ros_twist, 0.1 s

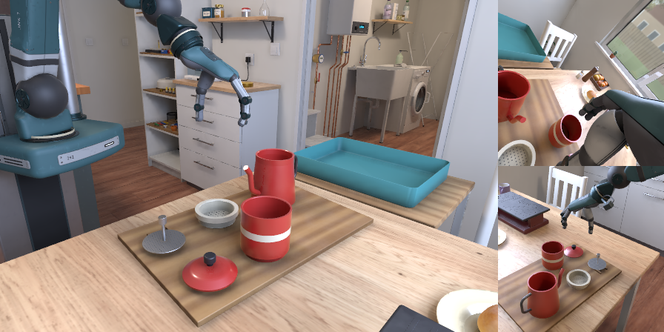R 573 -2 1014, 3 -3 -100, 100 1 3, 83, tips 15 -3 124, 21 95 125, 4 97 125. Camera 888 -608 1162, -36 87 -35, 92 39 2

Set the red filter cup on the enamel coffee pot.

twist: {linear: {x: 0.106, y: -0.080, z: -0.167}, angular: {x: -0.35, y: -0.48, z: 0.41}}
gripper: {position: 0.063}
thumb: {thumb_x: 0.000, thumb_y: 0.039, thumb_z: -0.005}
index: {index_x: 0.000, index_y: -0.056, index_z: 0.004}
middle: {middle_x: 0.000, middle_y: -0.060, middle_z: 0.000}
